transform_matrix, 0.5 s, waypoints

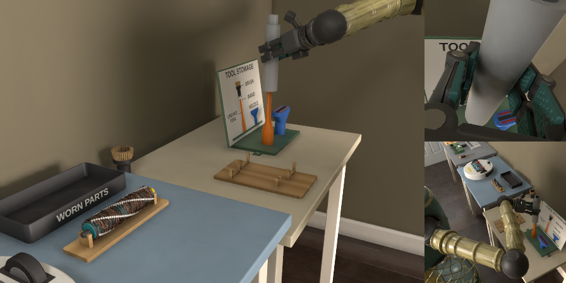R 713 -382 1068, 77 -52 -38, -56 -83 0, 44. Camera 422 851 1230, 35 -87 -34, -93 -37 -1
matrix: 0.313 -0.557 0.769 0.713 -0.212 -0.830 -0.515 -0.382 0.926 -0.002 -0.378 1.068; gripper: 0.044

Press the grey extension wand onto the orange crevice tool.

matrix: 0.314 -0.558 0.768 0.713 -0.213 -0.830 -0.516 -0.382 0.925 -0.002 -0.379 0.935; gripper: 0.034
